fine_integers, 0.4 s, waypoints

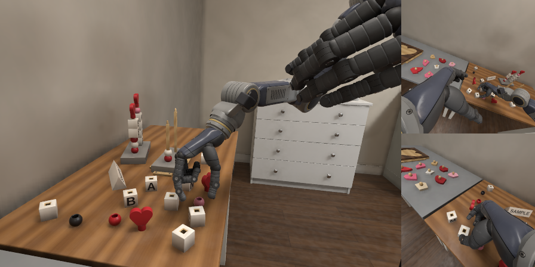R 569 -30 68, 0 41 -91, 100 0 0, 27, tips 15 17 124, 15 76 125, 6 43 74, -10 40 66, -21 39 59. L 445 161 320, 8 -80 -59, -99 -15 6, 96, tips 15 12 123, 21 -106 124, 4 -106 125, -13 -107 122, -28 -104 102. Base. Camera 644 400 321, -17 -94 -28, -98 17 2
56947,-3018,6819,-19797,-19883,-4276,2722,1517,1731,12409,1535,7578,12546,620,4327,7403,-965,4021,6590,-2091,3880,5938,44484,16068,32002,18035,-15071,8528,9600,1501,1195,12310,2112,-10562,12425,397,-10616,12531,-1257,-10691,12154,-2815,-10435,10223,0,0,0

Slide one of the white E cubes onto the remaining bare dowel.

56943,-3128,2298,-19762,-19878,-4294,2737,1529,1708,12410,1535,7582,12544,665,4314,7368,-969,4022,6605,-2061,3884,5940,44479,16044,32008,18033,-15079,8535,9600,1501,1195,12310,2112,-10562,12425,397,-10616,12531,-1257,-10691,12154,-2815,-10435,10223,0,0,0
